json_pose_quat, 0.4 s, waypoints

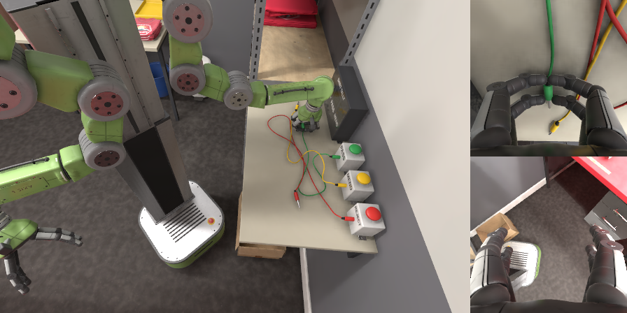R 193 -391 89, 59 14 -79, 15 -99 -7, 126, tips 18 -74 147, 18 74 147, -18 74 147, -18 -74 147. L 277 593 1, -10 10 -99, -71 -71 0, 0, tips 18 6 130, 18 -10 129, -18 -12 130, -18 13 130. Base. Camera 602 -109 776, -42 39 -82, 65 76 2
{"right": {"position": [0.193, -0.391, 0.089], "rotation": [0.055, -0.945, -0.059, -0.316], "gripper": 0.126, "thumb": [0.018, -0.074, 0.147], "index": [0.018, 0.074, 0.147], "middle": [-0.018, 0.074, 0.147], "ring": [-0.018, -0.074, 0.147]}, "left": {"position": [0.277, 0.593, 0.001], "rotation": [0.028, -0.921, 0.383, 0.065], "gripper": 0.000, "thumb": [0.018, 0.006, 0.130], "index": [0.018, -0.010, 0.129], "middle": [-0.018, -0.012, 0.130], "ring": [-0.018, 0.013, 0.130]}, "base": [0.000, 0.000, 0.000]}

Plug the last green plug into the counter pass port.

{"right": {"position": [0.193, -0.390, 0.089]}, "left": {"position": [0.273, 0.596, 0.025], "rotation": [0.028, -0.919, 0.387, 0.065], "thumb": [0.018, -0.010, 0.117], "index": [0.018, 0.014, 0.112], "middle": [-0.018, 0.014, 0.111], "ring": [-0.018, -0.014, 0.111]}}
